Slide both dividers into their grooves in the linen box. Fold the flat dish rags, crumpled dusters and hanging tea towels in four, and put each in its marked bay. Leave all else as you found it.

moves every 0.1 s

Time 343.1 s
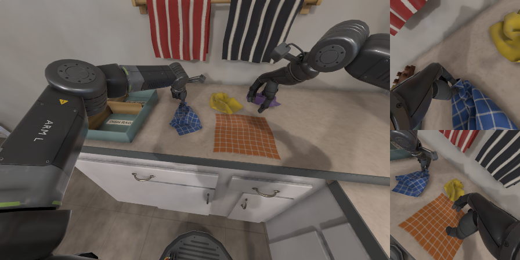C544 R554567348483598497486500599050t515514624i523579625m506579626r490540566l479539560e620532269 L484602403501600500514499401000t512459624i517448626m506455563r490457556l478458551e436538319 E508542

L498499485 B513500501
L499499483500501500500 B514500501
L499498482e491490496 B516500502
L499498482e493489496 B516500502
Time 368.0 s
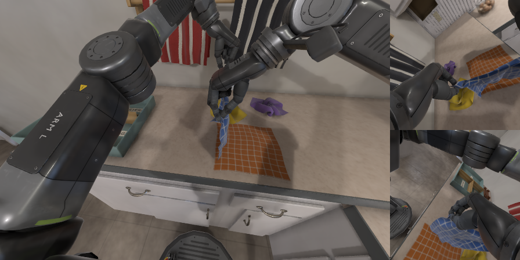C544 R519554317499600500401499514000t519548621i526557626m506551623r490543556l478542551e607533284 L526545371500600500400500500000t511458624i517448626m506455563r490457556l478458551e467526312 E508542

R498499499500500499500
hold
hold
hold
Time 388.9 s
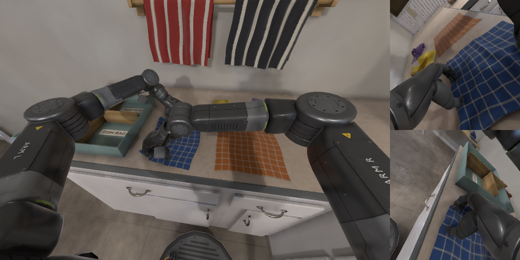C544 R466608322500600500404500530049t515515624i524579625m506579625r490540566l479539560e567550306 L478608372501600500402501520050t515486624i524421625m507421625r490460566l479461559e414558315 E508542

R501504499500500500500t501499500m500501500 L500503499
Lt499500500
Lt499500501
hold
Rt501500501i500501501
Rm500501501 Lm499499501
R502503499i500502501
Ri500502500 L500503499500500501500
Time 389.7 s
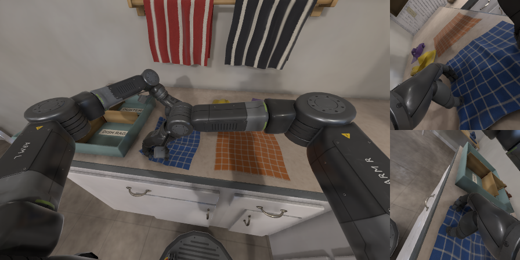C544 R466608323499600500404499530050t514514625i523578626m506580625r490540566l479539560e566550306 L478608372500600500402500520050t515485625i524421625m506421625r490460566l479461559e414558316 E508542

R501503499
Rt501502500i500499500m500497500 L501503499500500502500t500498500i500502500m500502500
R501502499t501507499i500495499m500496499l500500499 Lt501492499i500504500m500504500r500499499
Rt501516498i500491499m500493498r500500497l500500497 Lt501484497i499508499m500508498r500500497l500500498
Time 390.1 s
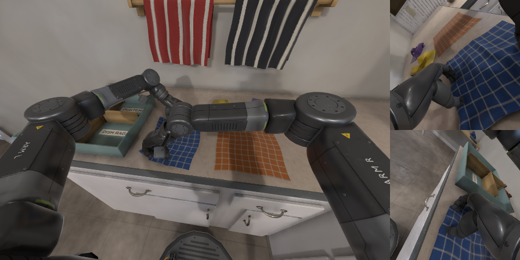C544 R466608322499600500404499530048t515515625i523578626m506578625r490540566l479539559e566550306 L478608372499600501402499520047t515484625i524422625m506422625r490460566l479461559e415557316 E508542

Rt502522495i499488498m500490497 Lt501480496i499510499m500510498
R501502499t502520496i499489499m500490498r500500497 L499503499i499509499m500509499r500500497l501500497
Rt501510498r500500497l501501498 Lt500494499r500500497
R502502499t500500501m500497501r500500497l501501498 Lt500501501i500503500r500500497l501499498
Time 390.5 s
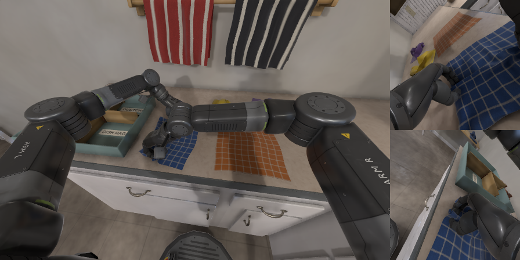C544 R466608322499600500404499530014t517537621i523566624m506567623r490540562l479540556e567550306 L478608372499600500402499520018t516465621i523432624m506433624r490460562l479461556e415557315 E508542

Rt499495502i501499500l501501498 Lt500504502r500500497l500500498
Rt499494502i501500501r500500497l500500498 L500503499t500505502i501501501m500500501r500500497l500500498
R502503498m500500501r500501498l500500498 Lr500499498l500499498
Rt499496501 Lt499503501r499498500l500499500
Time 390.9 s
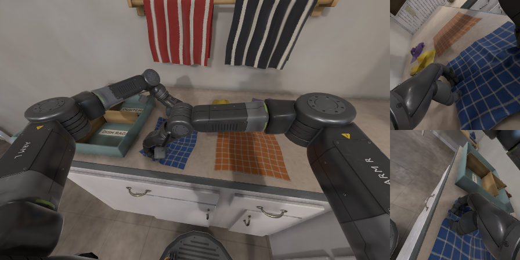C544 R466608322499600500405499530018t516532623i523564624m506566624r491540559l479540554e567550306 L478608372499600501402499520021t516470623i523433625m506434624r491460559l479460554e415557316 E508542

Rr499502501l500500501 Lr499499501l500500501
Rr499501501
Rt500496501i500502500m500502500r500500503 Lt500502500i500499500m500499500r500500502l500500502
Rt500493502i501506501m500504501r500500503l500499504 Lt500505501i500496501m500496501r500501503l500500502
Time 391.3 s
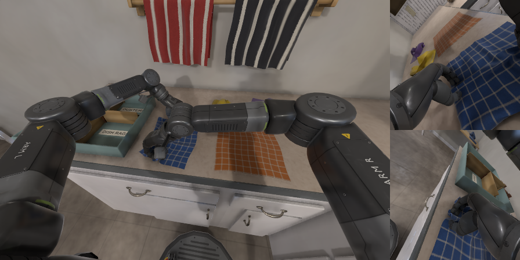C544 R466608322499600500405499530019t515531623i523564624m506566625r490541560l478540554e567550306 L478608372499600500402499520023t515471624i523434625m506434624r490459560l478460555e415557316 E508542

R502503499t500491502i501508501m500505501r500500504 Lt500507501i500495501m501495501r500502503
Rt500490501m500505501r500501503l500499504 Lt500507501i500494501m501495501r500501503l500500502
Rt500490501i500506501r500500502 Lt500506500i501494501m501495501
R502503499t500491500i500505500m500503500r500500502 Lt500505500i501494501r500500502l500500502
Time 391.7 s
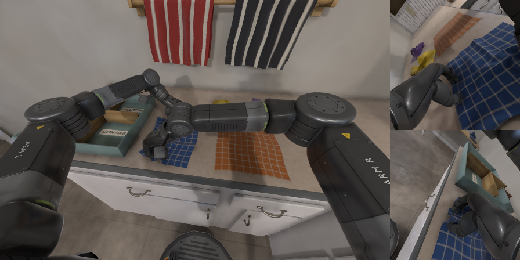C544 R466608323499600500404499530033t515524624i524571625m506571625r490541564l478539559e567550306 L478608372499600501402499520033t515478624i523431625m507430625r490461564l478460558e415557316 E508542

Rt500493501 Li501494501m500496501r500499502
Rt500499500i500499500m500499500r500499502 Lt500499500i501498500m500500501l501501502
Rt500509499i500496500m500496499r500499500 L500503498t500492499i500502500m500502500r500499500l501501501
Rt502522495i499489498m500490497r500500497l501500498 Lt501484497i499506499m499505499r500500497l501500498
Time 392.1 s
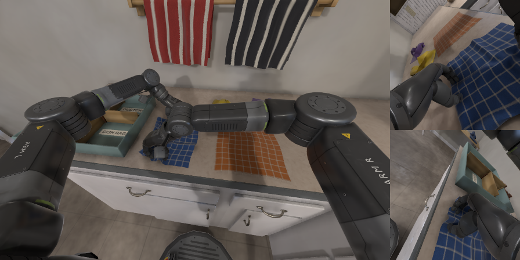C544 R466608322499600500404499530031t515525624i524571625m506570625r490540566l478539559e567550306 L478608372499600501402499520030t515476624i524431625m507430625r490460566l479461559e415557316 E508542

Rt503533489i498484496m499485495r500500497 L500503499t502478494i499510498m499508497
R501502499t503531487i498483495m499485494r500500497l501501497 Lt502479493i499511497m499510497r500500497
Rt502518493i499489497m500490497r500500497 Lt502484494i499510497m500509497r500500497l500500498
R501501498t500506498i500494499m500495499l501500498 Lt500494498i500505499m500505499l500500498
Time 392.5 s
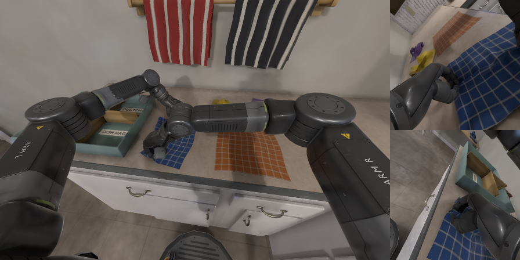C544 R466608322499600500405499530000t517546618i523561623m506559621r490541562l479540556e567550305 L478608372499600500402499520000t517455618i523441622m506441621r490460562l479460556e415558315 E508542

R501502498t500500501i500496500m500499501r500500497l500500498 L500501498t499502502i500501501m500500501r500500497l501500498
Rt499497502i500497500m500500501r500500497l500500498 L500502498t499505503i500500501m500498502r500500497l501499498
Rt498495503i500499501m500501502l500500498 Lt499507503i500499501m500498502l500499498
R502503499t499494503r500501497l500501498 L500503499t499506503i501498502r500499497l500500498
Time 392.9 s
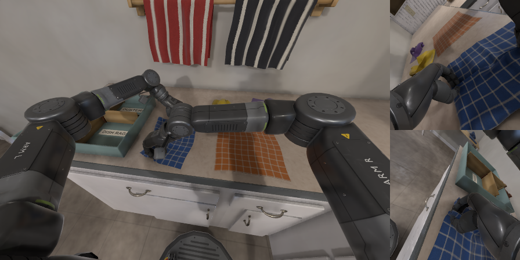C544 R466608322499600500405499530003t516542621i523559623m506559623r490540559l479540553e567550306 L478608372499600501402499520004t516460621i523442623m506440623r490460559l479459553e415558316 E508542

R502503499t499495502 Lt499506503m500498502r500499499l500499498
Rt499496502r499501499 Ll500500499
Rt499496502i501502502m500502501r500500502l500500501 Lt500504501i501496501m501498501r500500501l500500501
Rt499493502i501504501m500504501r500499506l500500503 Lt500506501i501494501m501497501r500500504l501502503
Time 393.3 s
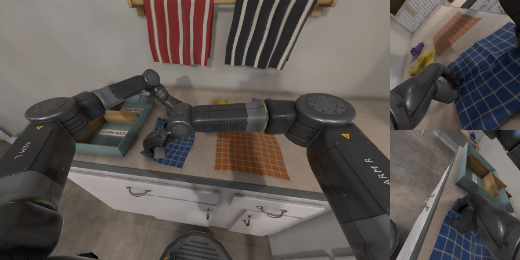C544 R466608323499600500405499530006t516538623i523558624m506560624r490541558l478541553e567550306 L478608372499600501402499520007t515463623i523442624m506440624r490459558l478459553e415558316 E508542

Rt499491502i501506501m500505501r500499505l501497504 Lt500507501i501493501m500496501r499498505l501502506
R502503499t499491501l501498506 Lt500507502m500496502r500500507l500501503
Rt500490502i501506502m501503501r500500502l500499504 L500503499t500507502i500494502m500495502l500500502
Rt500495501i501501501m501499501r500500504 Lt500503502i500498502m500499502l500500503
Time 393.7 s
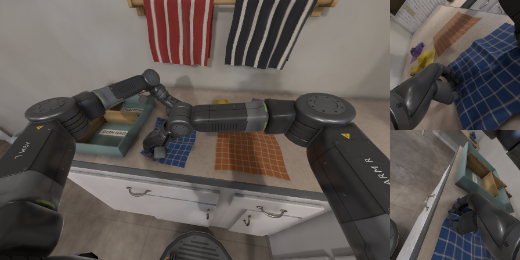C544 R466608323499600500404499530016t515532624i524563625m506564625r490540563l479539559e567550306 L478608372499600501402499520016t515468624i523437625m506437624r490459566l479461557e415557316 E508542

Rt501503500i500501500m500499500r500500503 L500503499t500497500i500499501m500500501l500500502
R502503499t501512497i499497499m500495498r500501499l500501498 Lt501488497i500503499m500505499r500500498l501500500
Rt502518495i499494498m499493497r500500497l501501497 Lt501484495i499506498m500507498r500500497l501500497
Rt502518494i499492498m499492497r500500497 L500503499m500506498
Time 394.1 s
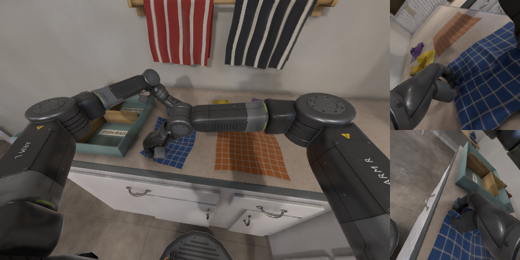C544 R466608322499600500404499530000t516544621i523559624m506559623r490540563l479540557e567550306 L478608372499600500402499520000t516457621i523442624m506443623r490460564l479461557e415557316 E508542

Rt503522489i498488496m499489495r500500497l501501498 Lt501487494i499507498m500506497r500500497l500500497
R501502498500500499500t503525486i498486495m499487494r500500497l500500498 Lt502485494i499507498m500507497r500500497
Rt504529483i498484494m500486493l500500498 Lt504476487i498512495m499512494l500500498
Rt505529482i498483493m500486493r500500497l500500498 L500502499t504475486i498513495m499512494r500500497l501499498
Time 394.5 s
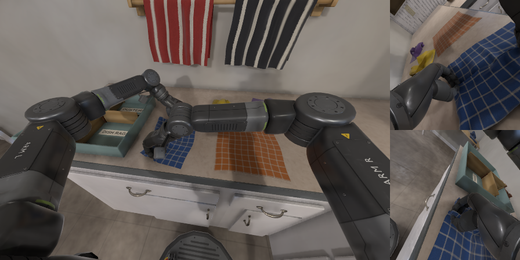C544 R466608322499600500405499530000t516544621i523559624m507556623r490540560l479540554e566550306 L478608372499600500402499520000t516455621i523443623m506445623r491460561l479461554e415557316 E508542

Rt504529483l500501498 L500503499t503476487l501499498
Rt503526486i497484494m498487494r500501497l500501498 Lt503479489i499512496m499510495r500500497l500499498
Rt502523488i498485495m497489495l500501498 Lt502481491i499511497m499509496r499499497
Rt503527486i497483494m497487494l500501498 Lt503477488i498513495m499511495l500499499
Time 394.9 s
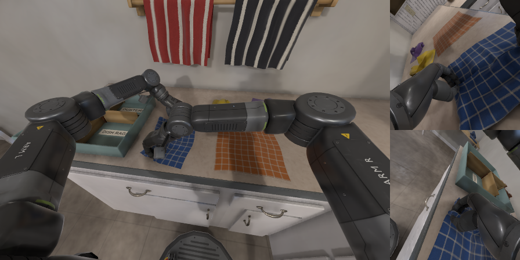C544 R466608322499600500405499530000t516544621i523558624m506556623r490541557l478541552e566550306 L478608372499600501402499520000t516455621i524444624m505446623r490459557l479460552e415558316 E508542

Rt504532481i497481492m498484492r499501499 Lt504469482i497517493m500514493l500499499
Rt505533480i497480491m500484491 Lt505468480i496518492m500515491r500499499
Rm500484491r499501499 Ll500499499
R502503499t504534479r500501499 Lt504468480m502513492r500498499
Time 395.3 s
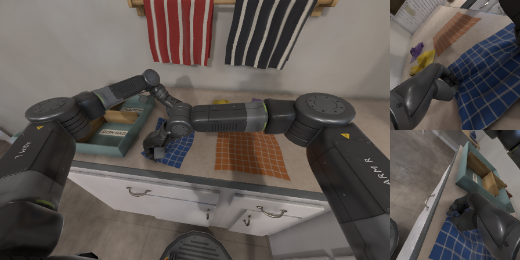C544 R466608322500600500404500530000t516547621i529553623m506555623r490542556l478542551e567550306 L478608372499600500402499520000t515453621i520443624m504449622r490458556l478458551e415558316 E508542

Ri491487494m500483491 Li499519491
hold
Rt505532480i492486494r500501500 Li500520491
Ri496482492
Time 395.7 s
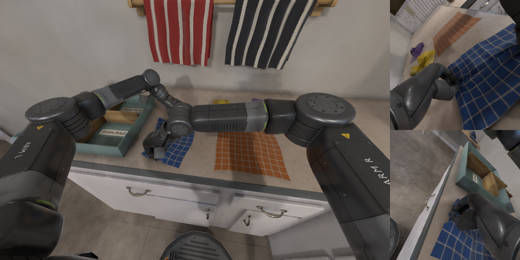C544 R466608322500600500404500530000t514548621i523555624m504554623r490543556l478542551e566550306 L478608372499600501402499520000t520453621i526444624m505450621r490457556l478458551e415558316 E508542

Lt504469480m500513492
Lt500468479i491518492
Lt502471481i490517493m500505499
Ri501480491 Lt503474483
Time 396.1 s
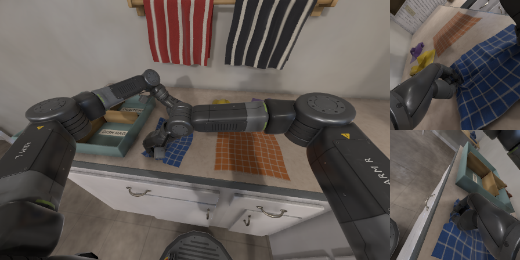C544 R466608322499600500404499530000t513547621i519556624m503554623r490543556l478542551e566550306 L478608372499600500402499520000t517445618i529446624m505456619r490457556l478458551e415558316 E508542

Lm500506497
Lt503486490i494512494m500505497
Lt503490493
hold
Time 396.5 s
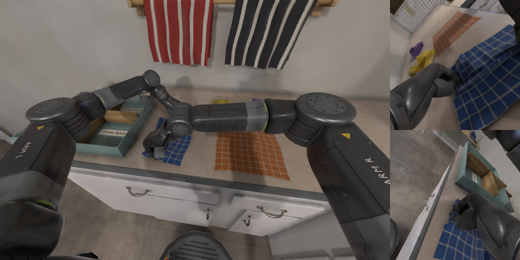C544 R466608322499600500405499530000t514547621i521557625m504554624r490543556l478542551e567550306 L478609372499600500402499520000t517432611i524455621m505460616r490457556l478458551e415558316 E508542

Li495507497
Lm500503499
R501501498 L500498499i496509496
R501497498 L501494499t505492495i499511494
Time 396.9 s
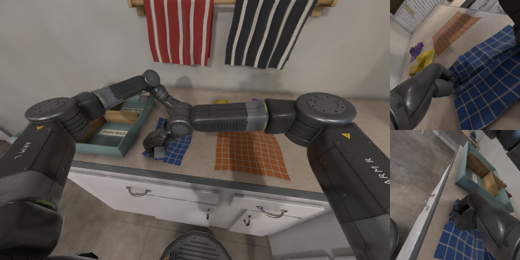C544 R466608322500600500405500530000t514547621i521557625m504554624r490543556l478542551e567550306 L478609372498600500402498520000t515431611i522454622m505461617r490457556l478458551e415558315 E508542

R501490498500498499500 L501488500
R502481499500497500500 L501480500500499499500m500503498
R502475499500497500500 L501474499500498499500t505492494
R503472499500497500500 L501471499500498499500m500504498
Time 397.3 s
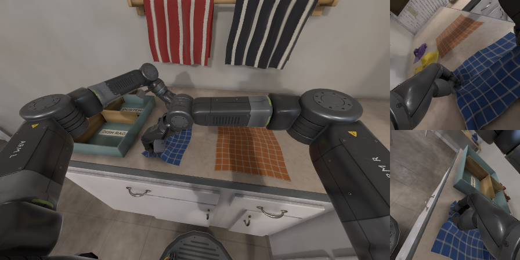C544 R466601322500600500404500526000t514547621i521557625m504554624r490543556l478542551e567548305 L478601372499600500402499519000t515431611i521455621m505461617r490457556l478458551e414555315 E508542

R503471499500496500500 L501470500
R503478500 L500478501500499500500
L501488500
hold
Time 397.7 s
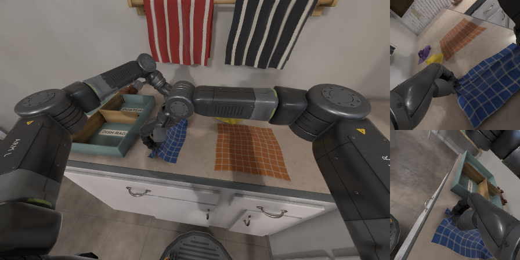C544 R467594323500600500403500524000t514547621i521557625m504554624r490543556l478542551e568545305 L478594372500600500402500518000t515431611i521455621m505461617r490457556l478458551e415552315 E508542

hold
R501499499
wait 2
R502496499 L501495499
R502492499500499500500 L501491499
R503485499500498500500 L501485500500499500500
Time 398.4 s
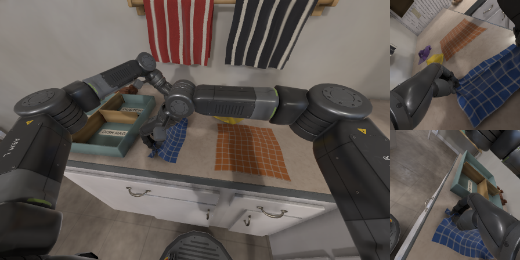C544 R467593323500600500403500523000t514547621i521557625m504554624r490543556l478542551e568545304 L478593372500600500402500518000t515431611i521455621m505461617r490457556l478458551e415552315 E508542

R504479499500497500500 L500480501
R504476500500497501500 L500476501500499500500
R505476500500497500500 L500475501500499500500
R505476500500497500500 L500475501
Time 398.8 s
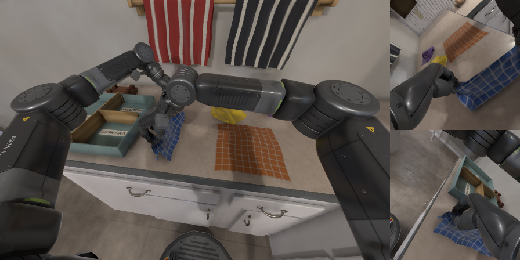C544 R468585323500600500402500520000t514547621i521557625m504554624r490543556l478542551e569543304 L478585373500600500401500516000t515431611i521455621m505461617r490457556l478458551e416548315 E508542

R505475500500497500500 L500475501500499500500
R504475501500497500500 L501476501500499500500
R504476500500497500500e499490498 L501476501500498500500e507486499
R504480499500497500500e499491498 L501480501
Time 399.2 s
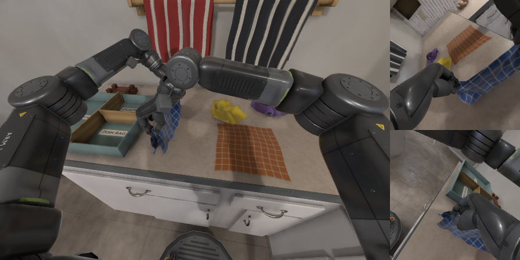C544 R470576324500600500401500516000t514547621i521557625m504554624r490543556l478542551e569539303 L478576374500600500401500515000t515431611i521455621m505461617r490457556l478458551e418544315 E508542

R503485499 L500484500
R502491499 L501490499
L501495499
R501498499
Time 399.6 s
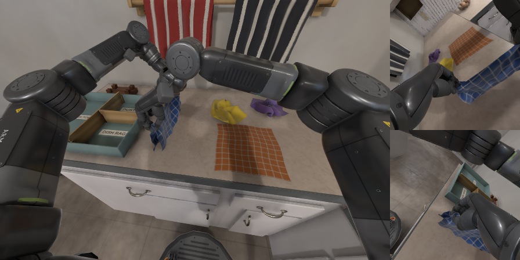C544 R470572324500600500401500514000t514547621i521557625m504554624r490543556l478542551e569538303 L478572374500600500401500514000t515431611i521455621m505461617r490457556l478458551e420541315 E508542

hold
hold
hold
hold
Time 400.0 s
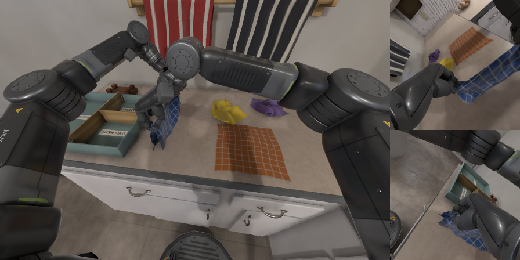C544 R471572324500600500401500514000t514547621i521557625m504554624r490543556l478542551e569538303 L478572374500600500401500514000t515431611i521455621m505461617r490457556l478458551e420541315 E508542

hold
hold
hold
hold
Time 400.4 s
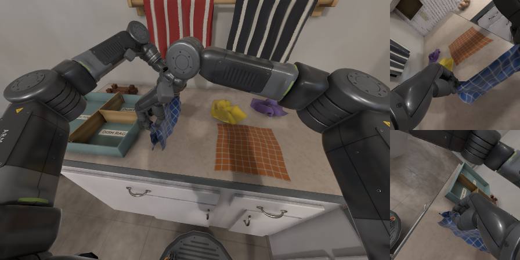C544 R471572324500600500401500514000t514547621i521557625m504554624r490543556l478542551e569538303 L478572374500600500401500514000t515431611i521455621m505461617r490457556l478458551e420541315 E508542

hold
hold
hold
hold
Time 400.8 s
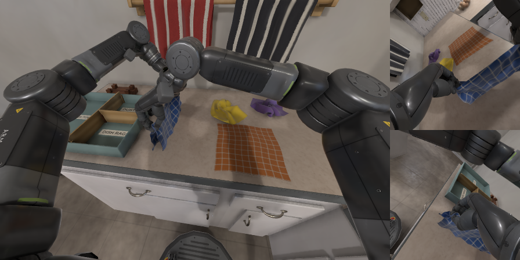C544 R471572324500600500401500514000t514547621i521557625m504554624r490543556l478542551e569538303 L478572374500600500401500514000t515431611i521455621m505461617r490457556l478458551e420542315 E508542

hold
hold
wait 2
R506500498 L506499498
R513501497 L513500497
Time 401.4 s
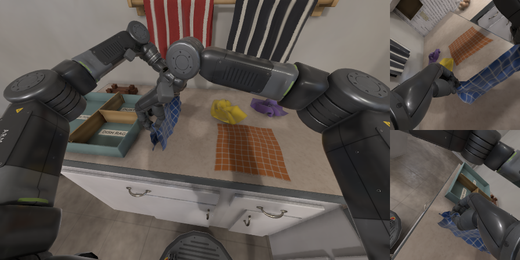C544 R471572324500600500401500514000t514547621i521557625m504554624r490543556l478542551e569538303 L478572374500600500401500514000t515431611i521455621m505461617r490457556l478458551e420541315 E508542

R522503496 L522503496
R528504495501499501500 L528505495
R531506494 L532506494
R531507494e529506493 L532506494
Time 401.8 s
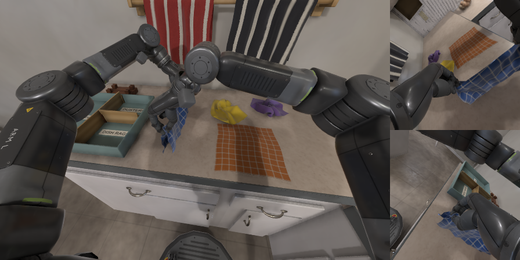C544 R480574323499600501401499513000t514547621i521557625m504554624r490543556l478542551e579540301 L487574373500600500401500514000t515431611i521455621m505461617r490457556l478458551e424542317 E508542

R530508494e527504492 L530508494
R530508495 L529509494
R530510495 L529510495
R530511495 L530510495e517502504
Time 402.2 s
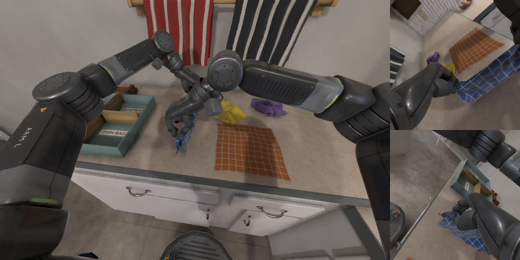C544 R492578321499600501401499513000t514547621i521557625m504554624r490543556l478542551e590543298 L499578371500600500401500514000t515431611i521455621m505461617r490457556l478458551e429544319 E508542

R529513495 L529512495
R527513495 L527513495
R522512495 L522511496
R516508497 L515508497
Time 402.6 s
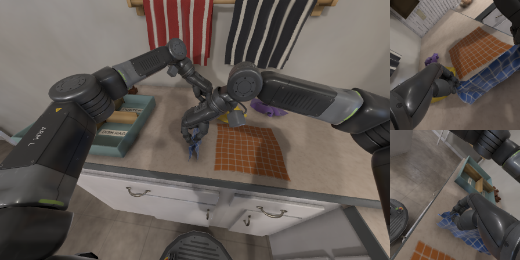C544 R501583320499600501401499513000t514547621i521557625m504554624r490543556l478542551e598547294 L509583370500600500401500514000t515431611i521455621m505461617r490457556l478458551e435545320 E508542

R508504498 L508504498
L502501498
hold
hold
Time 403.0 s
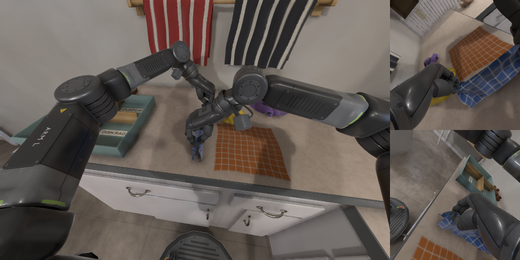C544 R504584319499600501401499513000t514547621i521557625m504554624r490543556l478542551e600548293 L511584370500600500401500514000t515431611i521455621m505461617r490457556l478458551e436546320 E508542

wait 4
R499499499 L499499499
hold
L499499499
hold
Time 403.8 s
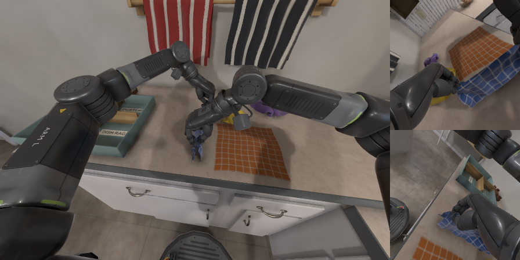C544 R503584319499600500401499513000t514547621i521557625m504554624r490543556l478542551e600548293 L511584370500600500401500514000t515431611i521455621m505461617r490457556l478458551e436546320 E508542

hold
hold
R496503499 L496503499
R491508499 L491508500
R483512500499501499500 L482512502
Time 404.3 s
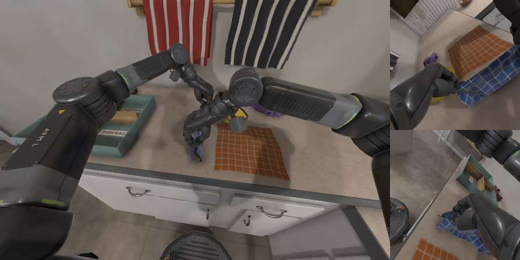C544 R501586320500600500401499513000t514547621i521557625m504554624r490543556l478542551e599549294 L508586370500600500401500514000t515431611i521455621m505461617r490457556l478458551e434547320 E508542

R475512502 L475512503501500500500
R470511503e476499513 L470510503e479503496
R468509503 L468507503
R468506503 L468506503
